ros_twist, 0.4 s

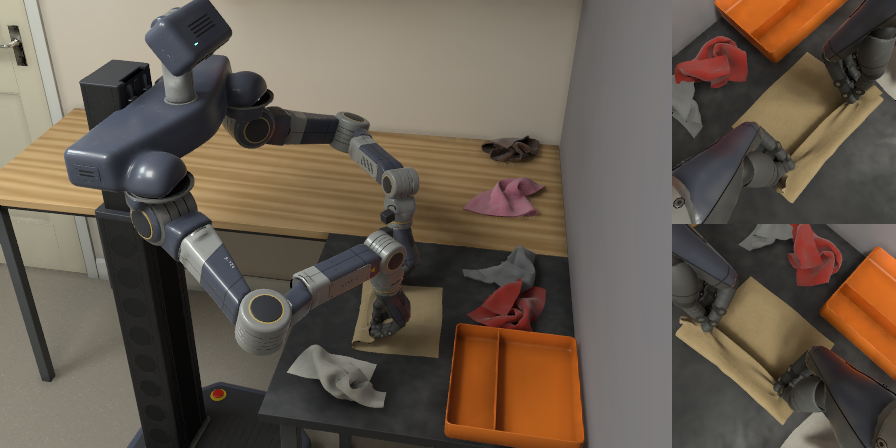R 455 -32 48, -57 4 -82, 79 29 -54, 0, tips 13 49 122, 21 51 126, 3 51 125, -12 48 122, -27 49 110. L 436 129 50, -55 -14 -82, -83 16 53, 0, tips 12 -51 122, 22 -47 124, 2 -51 125, -12 -47 122, -28 -49 109. Base. Camera 761 -1295 1129, -25 81 -54, 96 29 -1

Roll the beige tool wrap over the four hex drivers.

right_twist: {linear: {x: 0.031, y: 0.003, z: -0.005}, angular: {x: 0.00, y: 0.00, z: 0.06}}
right_gripper: {position: 0.000}
right_thumb: {thumb_x: 0.000, thumb_y: 0.000, thumb_z: 0.000}
right_index: {index_x: 0.000, index_y: 0.000, index_z: 0.000}
right_middle: {middle_x: 0.000, middle_y: 0.000, middle_z: 0.000}
right_ring: {ring_x: 0.000, ring_y: 0.000, ring_z: 0.000}
right_little: {little_x: 0.000, little_y: 0.000, little_z: 0.000}
left_twist: {linear: {x: 0.027, y: 0.005, z: -0.007}, angular: {x: -0.01, y: 0.03, z: 0.06}}
left_gripper: {position: 0.000}
left_thumb: {thumb_x: 0.000, thumb_y: 0.000, thumb_z: 0.000}
left_index: {index_x: 0.000, index_y: 0.000, index_z: 0.000}
left_middle: {middle_x: 0.000, middle_y: 0.000, middle_z: 0.000}
left_ring: {ring_x: 0.000, ring_y: 0.000, ring_z: 0.000}
left_little: {little_x: 0.000, little_y: 0.000, little_z: 0.000}
cmd_vel: {linear: {x: 0.000, y: 0.000}, angular: {z: 0.000}}
